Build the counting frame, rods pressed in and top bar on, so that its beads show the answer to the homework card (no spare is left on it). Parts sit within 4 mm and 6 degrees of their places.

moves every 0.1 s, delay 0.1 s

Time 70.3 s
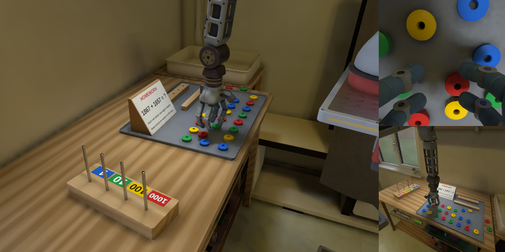C529 R521630492500600500432500427036t518474646i518526647m482526647r482474647e538475479

R484509499500505500500
R481512499499506500500
R484512500499505500500
R491515500500503500500
R497517500
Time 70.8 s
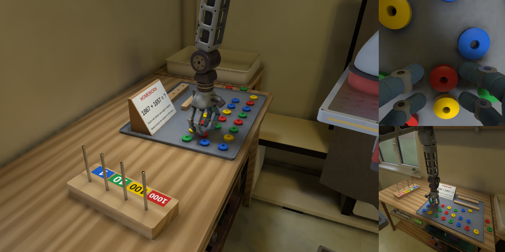C529 R514635492500600499426500433036t518474646i518526647m482526647r482474647e534480478

R500513500
R500507500
hold
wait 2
Rt500503500i500497500m500496500r500504500
Rt500505500i500495500m500494500r500506500
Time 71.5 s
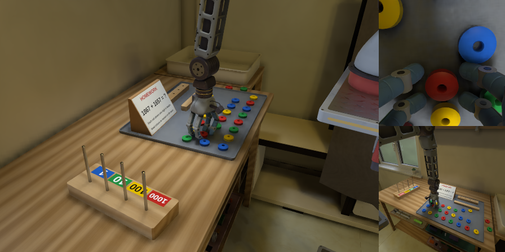C529 R513640492500600500426500433036t518474646i518526647m482526647r482474647e533486478

hold
Rt500505500i500495500m500494500r500506500
Rt500505500i500495500m500494500r500506500
Rt500505500i500495500m500494500r500506500
Rt500505500i500495500m500494500r500506500
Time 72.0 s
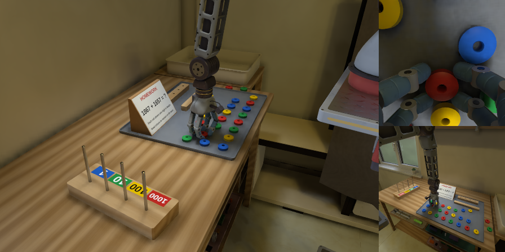C529 R513640492500600500426500433021t518482646i518519647m482517647r482483647e533486478

Rt500505500i500495500m500494500r500506500
Rt500505500i500495500m500497500r500506500
Rt500501500i500498500m500497499r500503499
R500501500t500504498i500492497m500490496r500509496
Rt500509496i500486494m500484493r500514493
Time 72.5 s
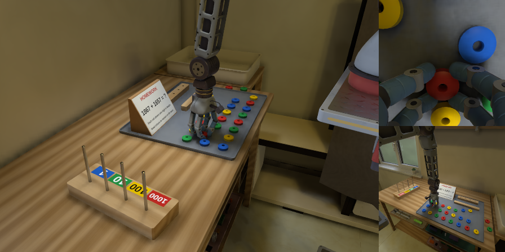C529 R513640492500600500426500433014t519486647i518516647m482514648r482487648e533485478

Rt500511495i500483493m500481492r500517492
Ri500484493m500483492
R500495499m500485493
R499486498
R496479491
